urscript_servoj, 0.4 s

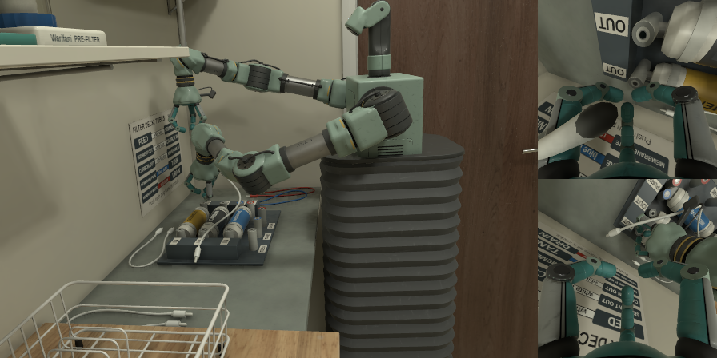R joints 103 15 -81 52 144 -137 0, 625 -139 316, 0 0 -100, 0 100 0, 32, tips 0 -25 133, 21 12 133, -21 12 133. L joints 66 2 -61 72 -152 97 150, 598 -106 103, 21 -38 -90, -46 77 -44, 13, tips 0 15 132, 12 -7 132, -13 -8 132. Torso joints 443. Base. Camera 270 1345 552, 7 -96 -27, -100 -5 -6
servoj([1.7917, 0.2533, -1.4101, 0.9026, 2.5050, -2.3851, 0.0003]) # right
rq_move(197) # right
set_thumb([0.000, -0.025, 0.133]) # right
set_index([0.021, 0.012, 0.133]) # right
set_middle([-0.021, 0.012, 0.133]) # right
servoj([1.1549, 0.0362, -1.0643, 1.2654, -2.6445, 1.6913, 2.6241]) # left
rq_move(231) # left
set_thumb([0.000, 0.015, 0.132]) # left
set_index([0.012, -0.007, 0.132]) # left
set_middle([-0.013, -0.008, 0.132]) # left
set_torso([0.443])
set_base([0.000, 0.000, 0.0000])

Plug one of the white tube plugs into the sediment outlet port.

rq_move(196) # right
rq_move(246) # left
set_thumb([0.000, 0.010, 0.131]) # left
set_index([0.008, -0.004, 0.130]) # left
set_middle([-0.008, -0.004, 0.130]) # left
set_base([0.000, 0.000, -0.0001])
